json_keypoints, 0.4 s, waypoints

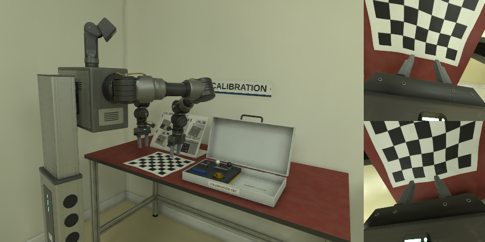R 481 -132 91, -2 10 -99, 99 13 0, 50. L 445 130 91, 1 -10 -99, -99 -13 0, 50. Base. Camera -488 -1126 553, 70 69 -19, 70 -71 3
{"right": {"points": [483.0, -144.7, 210.2, 446.2, -136.9, 91.0, 515.4, -127.7, 90.7]}, "left": {"points": [444.2, 142.1, 210.5, 410.6, 125.1, 91.3, 480.2, 134.5, 91.0]}, "base": [0.0, 0.0, 0.000]}

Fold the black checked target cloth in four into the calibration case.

{"right": {"points": [499.7, -147.6, 135.8, 463.7, -139.7, 16.4, 533.0, -130.5, 16.6]}, "left": {"points": [461.6, 140.2, 136.1, 428.9, 123.0, 16.7, 498.4, 132.4, 16.8]}}
